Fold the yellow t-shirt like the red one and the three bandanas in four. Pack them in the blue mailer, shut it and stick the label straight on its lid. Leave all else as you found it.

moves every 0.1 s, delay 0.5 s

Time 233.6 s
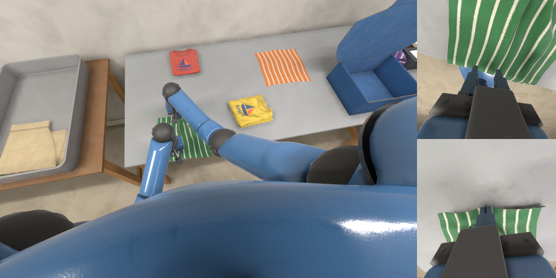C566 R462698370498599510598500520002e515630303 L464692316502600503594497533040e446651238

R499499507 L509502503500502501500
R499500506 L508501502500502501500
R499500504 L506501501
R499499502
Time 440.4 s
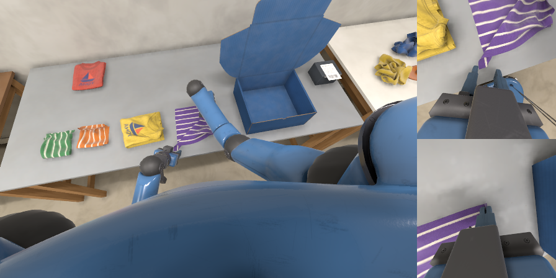C566 R505696387529592528595468507002e527637301 L462691317515584552596500472038e442646208

L496495525495510507500
L497500524495511507500
L497502526495511507500
L498503529495511507500
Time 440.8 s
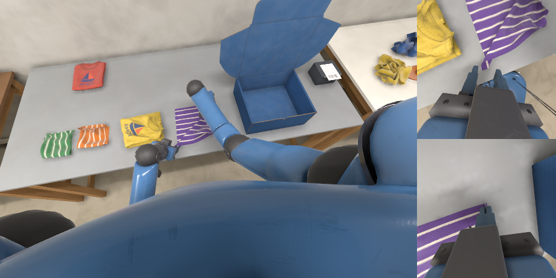C566 R505696387529592528595468507002e527637301 L460682321513589544593504463038e444649218

L498503531495510507500
L498503530496510506500
L499503530496510506500
L499504530496509506500
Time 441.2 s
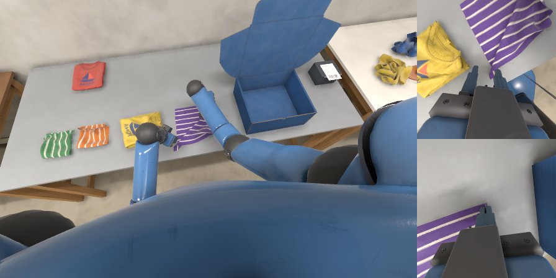C566 R505696387529592528595468507002e527637301 L459679332510593535586510449038e446651236

L499504530496510506500
L499505529496511507500
L500505527496512506500
L501506523496513505500
